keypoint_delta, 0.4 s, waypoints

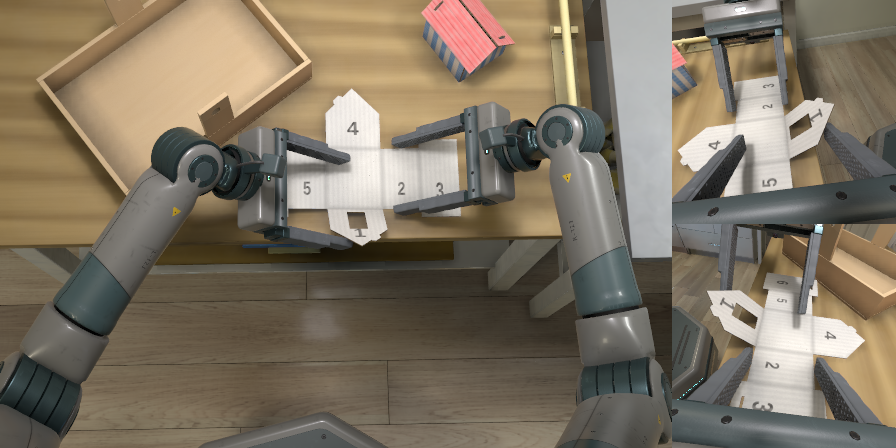R 105 1258 396, -77 64 -1, -1 0 100, 90. L 13 1233 351, 72 70 1, 2 -1 -100, 113. Camera 1893, 1 97 25, 100 -1 0

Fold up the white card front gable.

R500501501501498503500499492 L500500496498501554500499450
